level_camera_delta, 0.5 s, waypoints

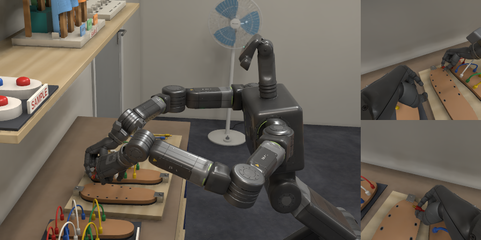R -271 837 1580, -7 89 -46, -99 1 17, 1, tips 16 36 124, 16 59 125, 7 45 65, -10 42 57, -22 41 52. L -186 760 1418, 4 88 47, 99 0 -10, 10, tips 15 -29 124, 15 -64 126, 6 -44 74, -10 -40 66, -21 -39 60. Base. Camera 911, 1 37 93, 100 -3 0

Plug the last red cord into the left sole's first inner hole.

R483421521507472506499t500508498i501493498m500500498r500500500l501501499 L500500500500500500501t500499500i500499499m500500500l500500500 B500500500
